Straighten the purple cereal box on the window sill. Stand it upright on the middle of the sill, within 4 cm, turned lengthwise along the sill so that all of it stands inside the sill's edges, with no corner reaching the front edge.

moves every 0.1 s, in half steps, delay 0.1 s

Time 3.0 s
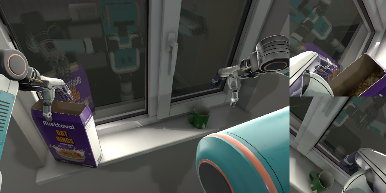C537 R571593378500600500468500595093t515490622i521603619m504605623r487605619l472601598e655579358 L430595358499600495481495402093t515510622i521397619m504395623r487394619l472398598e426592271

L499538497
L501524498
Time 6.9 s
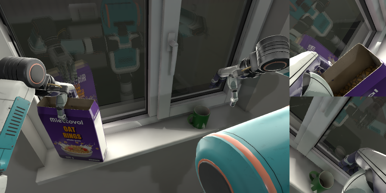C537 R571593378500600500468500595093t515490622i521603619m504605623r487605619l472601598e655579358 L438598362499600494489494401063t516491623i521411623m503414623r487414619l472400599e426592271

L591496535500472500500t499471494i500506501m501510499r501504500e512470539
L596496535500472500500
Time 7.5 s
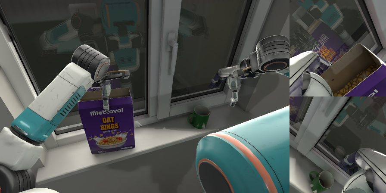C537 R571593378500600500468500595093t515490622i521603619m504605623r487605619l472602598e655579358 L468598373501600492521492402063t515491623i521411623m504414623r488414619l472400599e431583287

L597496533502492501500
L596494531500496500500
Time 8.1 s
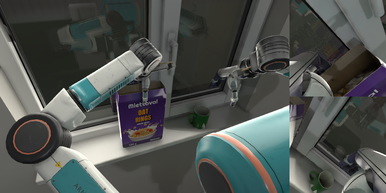C537 R571593378500600500468500595093t515490622i521603619m504605623r487605619l472602598e655579358 L499599385501600492529492405063t515491623i521411623m504414623r488414619l472400599e446573309

L577498523
L558500517
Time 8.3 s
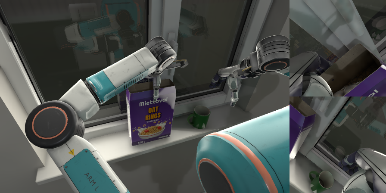C537 R571593378500600500468500595093t515490622i521603619m504605623r487605619l472601598e655579358 L511599388501600492530492405063t515491623i521411623m504414623r488414619l472400599e455569318

L538500513
L519504506
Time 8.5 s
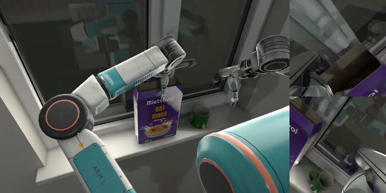C537 R571593378500600500468500595093t515490622i521603619m504605623r487605619l472601598e655579358 L515599390501600492530492405063t515491623i521411623m504414623r488414620l472400599e457569319

L506508500
L501506498
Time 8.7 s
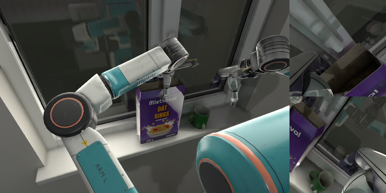C537 R571593378500600500468500595093t515490622i521603619m504605623r487605619l472601598e655579358 L516601391501600492530492405063t515491623i521411623m504414623r488414620l472400599e459570321

L501498498500498500500
hold
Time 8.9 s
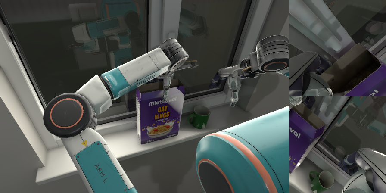C537 R571593378500600500468500595093t515490622i521603619m504605623r487605619l472602598e655579358 L516601391501600492530492405063t515491623i521411623m504414623r488414619l472400599e459570321

L501498498
L499502497t501478496i500504500m500508499r500503500
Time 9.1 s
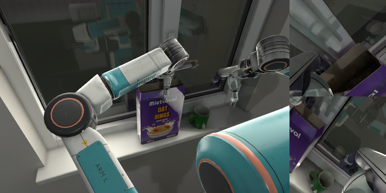C537 R571593378500600500468500595093t515490622i521603619m504605623r487605619l472601598e655579358 L516601391501600492531492405063t515491623i521411623m504414623r488414619l472400599e459570321

Lt500492499i500501500m500503500r500501500
L501500498t500501500i500499500m500499500r500499500
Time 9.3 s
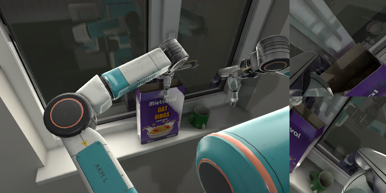C537 R571593378500600500468500595093t515490622i521603619m504605623r487605619l472601598e655579358 L516601390501600492531492405066t515493623i521410623m504413623r488413619l472400599e459570321

hold
Li500499500m500499500r500499500
Lt500499500m500499500r500499500
Lt500502500i500497499m500497500r500497500
Lt500507500i500494499m500493500r500492500
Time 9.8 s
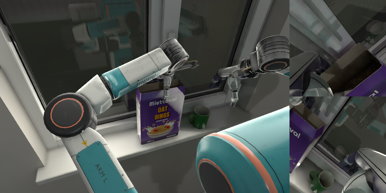C537 R571593378500600500468500595093t515490622i521603619m504605623r487605619l472601598e655579358 L516601390501600492531492405069t515494623i521408622m504412623r488412619l472400599e459570321

Lt500511499i500490497m500490500r500492500l500499500
Lt500508499i500491497r500493500
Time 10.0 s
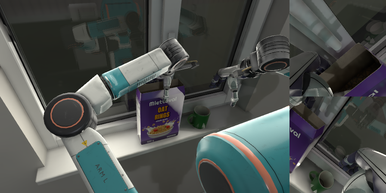C537 R571593378500600500468500595093t515490622i521603619m504605623r487605619l472601598e655579358 L516601390501600492531492405074t515496623i521405622m504409623r488409620l472400599e459570321

Lr500495500l500499499
Li500501500
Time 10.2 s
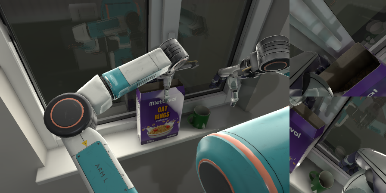C537 R571593378500600500468500595093t515490622i521603619m504605623r487605619l472601598e655579358 L516601390501600492531492405088t515503622i521398620m504402623r488403620l472399599e459570321

L500496500i500504501
L496486498i500504501
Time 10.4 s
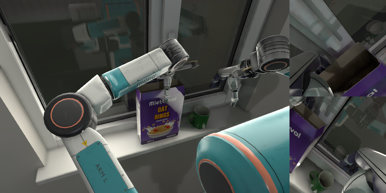C537 R571593378500600500468500595093t515490622i521603619m504605623r487605619l472601598e655579358 L516601390501600492531492405090t515504622i521397619m504401623r488400620l472399599e459570321

L493470495
L488448493
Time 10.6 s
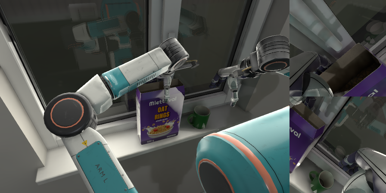C537 R571593378500600500468500595093t515490622i521603619m504605623r487605619l472601598e655579358 L516600390501600492531492405088t515504622i521400620m504401623r488400620l472399598e459569321

L483432489e503472482
L479430472e497468471
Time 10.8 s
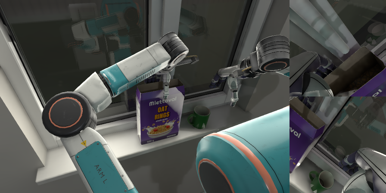C537 R571593378500600500468500595093t515490622i521603619m504605623r487605619l472601598e655579358 L514593389501600492531492405088t515504622i521401620m504401623r488400620l472399598e459566319

L477436450
L481460425502500501500
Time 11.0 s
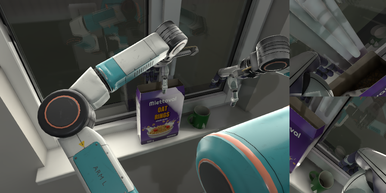C537 R571593378500600500468500595093t515490622i521603619m504605623r487605619l472602598e655579358 L513587387501600492531492405088t515504622i521401620m504401623r488400620l472399598e459564317

L485484410503498499500
L485494405503498499500
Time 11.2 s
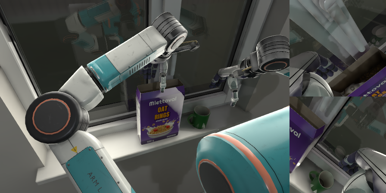C537 R571593378500600500468500595093t515490622i521603619m504605623r487605619l472601598e655579358 L510582379501600493531493405088t515504622i521401620m504401623r488400620l472399598e456562312

L485496405e461498443
L488498413500500500500l500501500e468496446
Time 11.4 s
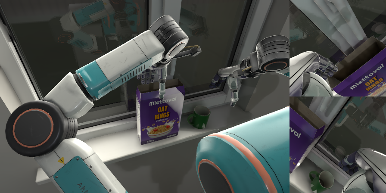C537 R571593378500600500468500595093t515490622i521603619m504605623r487605619l472601598e655579358 L508581366502600495532494405088t515504622i521401620m504401623r488400620l472399598e449562303

L489498426l500501501
L493498448500498500500l500502501
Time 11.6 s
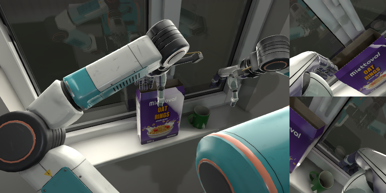C537 R571593378500600500468500595093t515490622i521603619m504605623r487605619l472602598e655579358 L507581359502600495532495405088t515504622i521401620m504401623r488400620l472399599e447562300

L496500468l500502501e492494473
L498500484l500502501e497492481
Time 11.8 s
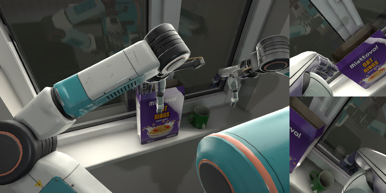C537 R571593378500600500468500595093t515490622i521603619m504605623r487605619l472601598e655579358 L506581352502600496533495406088t515504622i521401620m504401623r488400620l472400599e445562294

Ll500502501
Ll500502501
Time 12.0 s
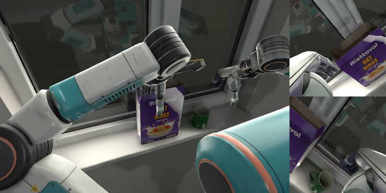C537 R571593378500600500468500595093t515490622i521603619m504605623r487605619l472602598e655579358 L506581351502600496533495406088t515504622i521401620m504401623r488400620l472402600e445561294

hold
hold
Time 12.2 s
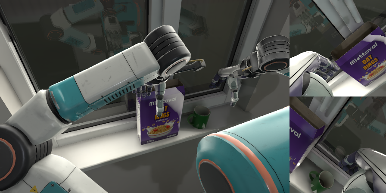C537 R571593378500600500468500595093t515490622i521603619m504605623r487605619l472601598e655579358 L506581351502600495533495406088t515504622i521401620m504401623r488400620l472403601e445561294

hold
hold
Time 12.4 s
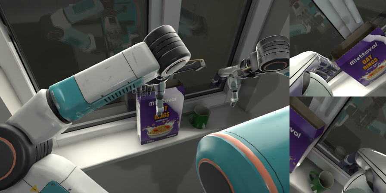C537 R571593378500600500468500595093t515490622i521603619m504605623r487605619l472602598e655579358 L506581351502600495533495406088t515504622i521401620m504401623r488400620l472403601e445561294

hold
hold
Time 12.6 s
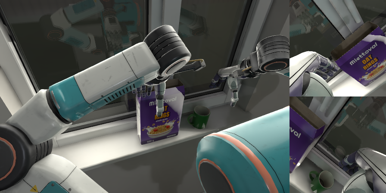C537 R571593378500600500468500595093t515490622i521603619m504605623r487605619l472601598e655579358 L506581351502600495533495406088t515504622i521401620m504401623r488400620l472403601e445561294

hold
hold
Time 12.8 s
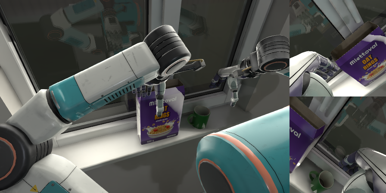C537 R571593378500600500468500595093t515490622i521603619m504605623r487605619l472601598e655579358 L506581351502600495533495406088t515504622i521401620m504401623r488400620l472403601e445561294

hold
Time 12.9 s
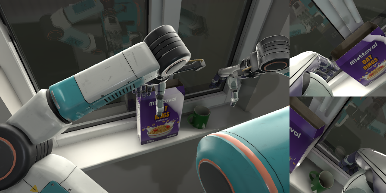C537 R571593378500600500468500595093t515490622i521603619m504605623r487605619l472602598e655579358 L506581351502600495533495406088t515504622i521401620m504401623r488400620l472403601e445561294

hold
hold
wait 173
done
